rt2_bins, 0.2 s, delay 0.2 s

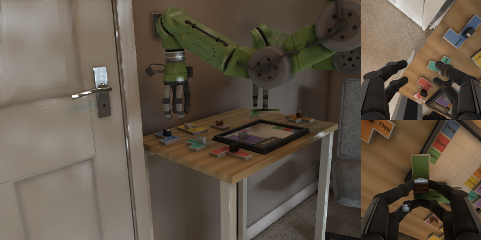R 482 -108 884, 0 0 -100, -56 83 0, 19, tips 18 -16 145, 18 18 146, -18 4 140, -18 -6 141. L 488 298 937, -1 0 -100, 58 -82 0, 51, tips 18 34 147, 18 -33 146, -18 -33 146, -18 33 146. Base. Camera -219 892 1162, 73 -63 -26, -66 -75 -5

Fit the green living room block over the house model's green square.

0 123 126 127 128 127 93 247 128 128 128 128 128 128 128 128 128 128 128 128 128 128 128 128 128 128 151 128 128 128 128 128 128 128 128 128 128 128 128 128 128 128
